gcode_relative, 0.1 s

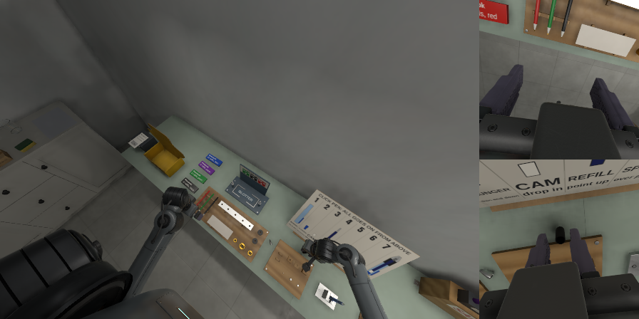R 407 -242 47, 0 0 -100, -7 -100 0, 30. L 234 315 211, 0 0 -100, 0 -100 0, 94. Base. Camera 216 37 970, 42 28 -86, 55 -84 0

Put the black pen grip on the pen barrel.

T1 G91 G1 X-0.1 Y0.4 Z-3.1 A0.0 B0.2 C0.0 S30.1
